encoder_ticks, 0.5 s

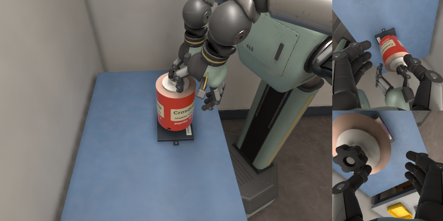R joints 142 20 -112 126 -58 38 71, 377 -53 318, 0 0 -100, -58 81 0, 66, tips 0 -41 144, 23 43 147, 0 42 147, -23 43 147. L joints 137 36 -105 116 -66 38 -49, 452 75 395, 6 -28 -96, 66 -71 25, 63, tips 0 41 145, 23 -39 147, 0 -40 147, -23 -39 146. Torso joints 657. Base. Camera 721 438 818, -30 -60 -74, -89 46 -1
3667,2281,771,3479,1383,2481,2854,66,0,-41,144,23,43,147,0,42,147,-23,43,147,3608,2458,859,3363,1292,2483,1488,63,0,41,145,23,-39,147,0,-40,147,-23,-39,146,657,0,0,2048

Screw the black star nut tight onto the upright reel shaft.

3687,2348,724,3502,1362,2473,2693,72,0,-48,145,23,43,147,0,43,147,-23,43,147,3611,2459,863,3368,1291,2484,1493,63,0,41,145,23,-39,147,0,-39,147,-23,-39,146,657,0,0,2048
